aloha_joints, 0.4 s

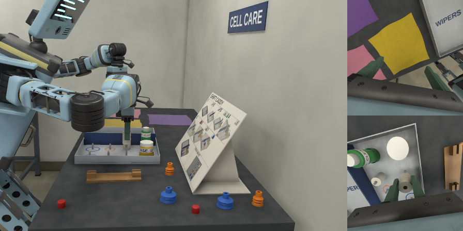R joints 105 52 -73 118 88 -100 74, 446 -240 99, 0 0 -100, -17 -99 0, 31. L joints 116 51 -67 108 -83 111 -172, 469 268 207, 0 -1 -100, -77 -64 1, 110. Torso joints 408. Base. Camera 251 -1420 462, 30 93 -22, 95 -30 5
[2.016, 0.895, -1.164, 1.884, -1.446, 1.944, -3.010, 1.00, 1.837, 0.914, -1.278, 2.052, 1.530, -1.749, 1.285, 0.28, 0.408, 0.000, 0.000, 0.000]

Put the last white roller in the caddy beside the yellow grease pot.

[2.016, 0.895, -1.164, 1.884, -1.446, 1.944, -3.010, 1.00, 1.828, 0.915, -1.281, 2.053, 1.519, -1.742, 1.285, 0.25, 0.408, 0.000, 0.000, 0.000]
